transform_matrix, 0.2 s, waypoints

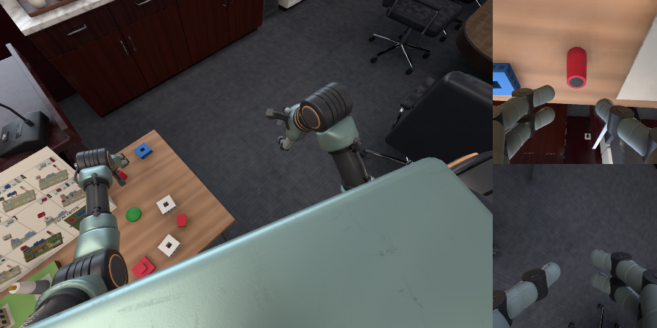R 425 -267 304, 45 0 -89, 77 -50 39, 27, tips 0 -23 145, 12 22 146, -12 22 146. L 640 290 88, 46 18 -87, -36 93 1, 38, tips 0 28 145, 12 -27 147, -12 -27 147. Base. Camera 113 -25 830, 43 -18 -89, -38 -92 0
right matrix: 0.448 0.771 0.454 0.425 0.864 -0.503 0.001 -0.267 0.229 0.392 -0.891 0.304; gripper: 0.027; thumb: 0.000 -0.023 0.145; index: 0.012 0.022 0.146; middle: -0.012 0.022 0.146
left matrix: -0.814 -0.360 0.455 0.640 -0.310 0.933 0.183 0.290 -0.491 0.008 -0.871 0.088; gripper: 0.038; thumb: 0.000 0.028 0.145; index: 0.012 -0.027 0.147; middle: -0.012 -0.027 0.147
base: 0.000 0.000 0.000

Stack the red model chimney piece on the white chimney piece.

right matrix: 0.447 0.770 0.455 0.425 0.865 -0.502 0.000 -0.267 0.229 0.393 -0.891 0.304
left matrix: -0.813 -0.348 0.467 0.640 -0.298 0.938 0.178 0.292 -0.500 0.006 -0.866 0.085; thumb: 0.000 0.029 0.145
